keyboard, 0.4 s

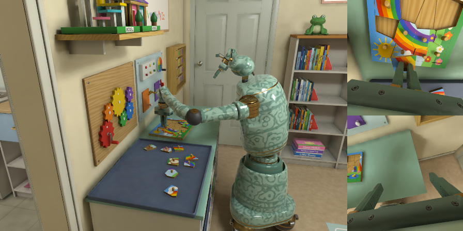R 334 388 1992, -54 83 14, 25 0 97, 110. L -69 603 1474, 0 100 -2, 89 -1 -46, 9. Base. Camera 686, 0 34 94, 100 1 0

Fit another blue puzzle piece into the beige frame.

L> a19 f15 w75 e13 x9
